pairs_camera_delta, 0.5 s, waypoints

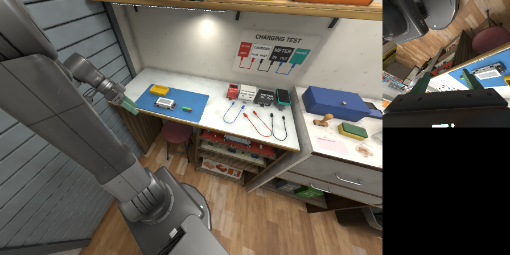R -261 -88 585, 57 54 62, -41 -46 79, 80. Base. Camera 602, 0 -61 -79

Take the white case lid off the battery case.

position x=+20 y=-35 z=+81 rotation rx=-0.8 ry=-4.9 rz=+33.6
